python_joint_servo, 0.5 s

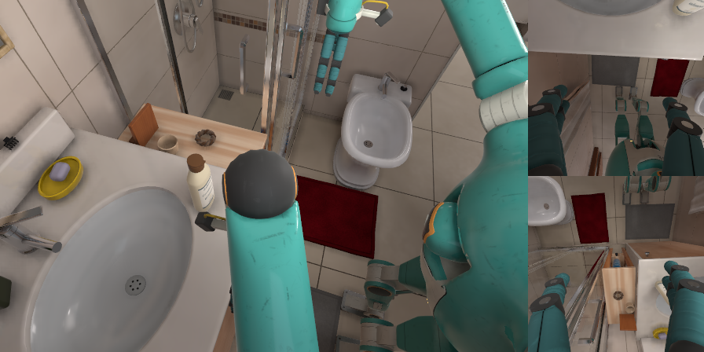R joints 137 80 -81 100 -60 106 143, 449 -243 317, -2 0 -100, 0 100 0, 126, tips 0 -75 146, 12 74 147, -12 74 147. L joints 107 62 -52 101 -78 110 -23, 480 167 223, -2 -1 -100, 0 -100 1, 126, tips 0 75 145, 12 -74 147, -12 -74 147. Torso joints 410. Camera 450 323 714, 11 -54 -83, -96 -28 5
right.servo_j([2.390, 1.393, -1.414, 1.740, -1.050, 1.853, 2.504])
right.gripper.move(0.126)
right.move_thumb(0.000, -0.075, 0.146)
right.move_index(0.012, 0.074, 0.147)
right.move_middle(-0.012, 0.074, 0.147)
left.servo_j([1.871, 1.086, -0.911, 1.765, -1.356, 1.922, -0.410])
left.gripper.move(0.126)
left.move_thumb(0.000, 0.075, 0.145)
left.move_index(0.012, -0.074, 0.147)
left.move_middle(-0.012, -0.074, 0.147)
torso.move(0.410)

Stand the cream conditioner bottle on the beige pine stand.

right.servo_j([2.324, 1.395, -1.129, 1.761, -1.079, 2.000, 2.603])
left.servo_j([1.930, 1.089, -0.804, 1.801, -1.350, 2.014, -0.349])
torso.move(0.371)
